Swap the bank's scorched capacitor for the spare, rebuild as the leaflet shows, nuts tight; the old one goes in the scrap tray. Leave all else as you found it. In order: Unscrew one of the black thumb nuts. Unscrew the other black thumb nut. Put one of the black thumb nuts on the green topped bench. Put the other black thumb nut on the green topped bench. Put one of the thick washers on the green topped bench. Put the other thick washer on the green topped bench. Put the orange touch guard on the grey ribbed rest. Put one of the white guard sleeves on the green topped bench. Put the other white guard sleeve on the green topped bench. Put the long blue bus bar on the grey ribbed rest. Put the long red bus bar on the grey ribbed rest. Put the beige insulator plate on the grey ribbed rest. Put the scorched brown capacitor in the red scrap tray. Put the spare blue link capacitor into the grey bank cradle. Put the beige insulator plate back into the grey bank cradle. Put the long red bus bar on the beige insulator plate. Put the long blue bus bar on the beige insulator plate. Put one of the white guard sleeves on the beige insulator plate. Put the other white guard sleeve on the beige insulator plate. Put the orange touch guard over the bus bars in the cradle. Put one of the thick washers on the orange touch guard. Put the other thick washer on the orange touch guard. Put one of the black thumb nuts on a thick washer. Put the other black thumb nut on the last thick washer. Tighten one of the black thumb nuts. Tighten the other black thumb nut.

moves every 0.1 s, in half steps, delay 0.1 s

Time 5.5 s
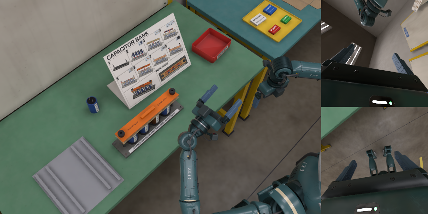C558 R599787431499600500588501547110e673747426 L554743410572475565438518576110e520796311

L574598509540514605500e500468530
L557602506539522601500e502466528
L540600500537528598500e504464528
L522598497532534594500e506462525
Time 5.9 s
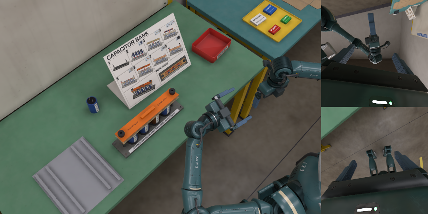C558 R599787431499600500588501547110e673748426 L568765411583521552463451579110e520789317

L507594491529538589500e508462523
L492588487525540583500e509464519
L480578485520542578500e509468519
L469566482513544573500e511466519
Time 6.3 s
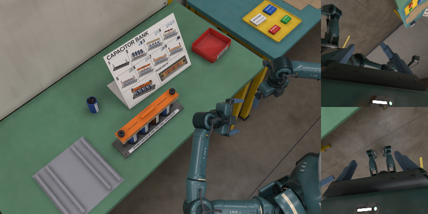C558 R599787431499600500588501547110e673748426 L567784409568563537526432569110e522781321

L461556480508544568500e513464516
L454546479503542560500e512468512
L452536477498540555500e514468510
L452526477495538549500e513470508
